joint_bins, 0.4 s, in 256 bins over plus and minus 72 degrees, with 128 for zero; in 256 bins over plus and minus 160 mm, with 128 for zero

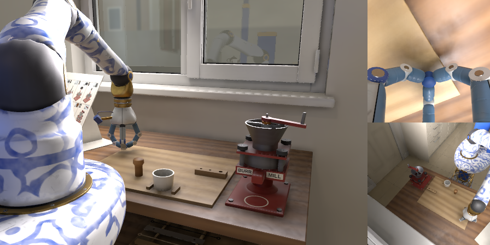R joints -42 63 -34 74 38 54 -31, 585 219 23, 0 0 -100, 86 52 0, 14, tips 0 -15 131, 14 8 131, -13 7 131. Torso joints 532. Camera -244 -387 352, 89 41 -23, 42 -91 0

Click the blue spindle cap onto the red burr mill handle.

134 112 124 148 126 126 111 1 128 128 128 128 128 128 128 128 128 128
